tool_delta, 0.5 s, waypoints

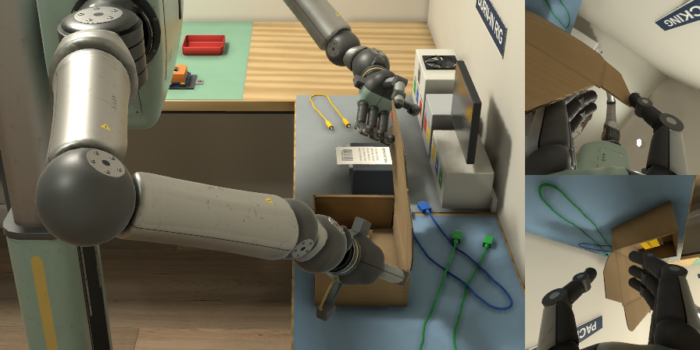R 164 786 1059, 44 64 63, -82 0 58, 47, tips 0 -33 145, 23 32 146, 0 32 146, -23 32 146. L 217 687 1383, 3 0 -100, 45 -90 1, 48, tips 0 34 145, 23 -32 146, 0 -32 146, -23 -32 146. Base. Camera 943, -1 50 86, 100 2 0

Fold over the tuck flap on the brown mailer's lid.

R500500500500500500501t500499500i500500500m500500500r500500500 L480478498500500546501t500499500i500500501m500499500r500499500 B500500500
